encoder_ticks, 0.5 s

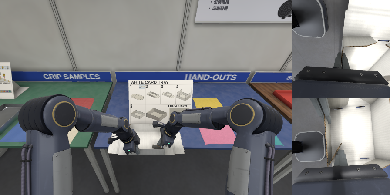R joints 0 47 9 93 -7 40 -79, 507 -71 835, 0 37 -93, 100 0 0, 0. L joints -14 45 -4 101 6 34 96, 470 46 834, 0 -34 -94, 100 0 0, 2. Torso joints 483. Base. Camera 60 0 1511, 80 0 -61, 0 -100 0
2045,2586,2145,3107,1966,2504,1153,0,1889,2559,1999,3194,2111,2440,3142,2,483,0,0,2048

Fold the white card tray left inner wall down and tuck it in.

2097,2549,2142,3065,1985,2582,1083,0,1889,2559,1998,3194,2111,2441,3143,0,483,0,0,2048
